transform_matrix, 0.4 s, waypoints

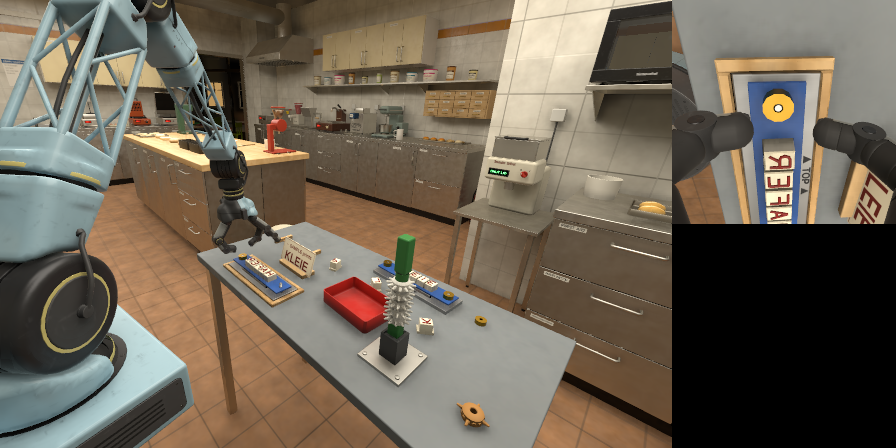R 591 302 865, 6 -2 -100, 97 -24 7, 42, tips 0 -34 158, 30 114 165, 0 31 160, -30 114 166. Camera 30 -464 1313, 76 53 -37, 58 -81 2
matrix: 0.237 0.969 0.065 0.591 0.971 -0.237 -0.017 0.302 -0.002 0.067 -0.998 0.865; gripper: 0.042; thumb: 0.000 -0.034 0.158; index: 0.030 0.114 0.165; middle: 0.000 0.031 0.160; ring: -0.030 0.114 0.166

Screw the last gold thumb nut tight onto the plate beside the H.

matrix: 0.071 0.995 0.065 0.611 0.997 -0.074 0.034 0.236 0.039 0.063 -0.997 0.921; gripper: 0.043; thumb: 0.000 -0.033 0.158; index: 0.030 0.124 0.157; middle: 0.000 0.032 0.160; ring: -0.030 0.124 0.158
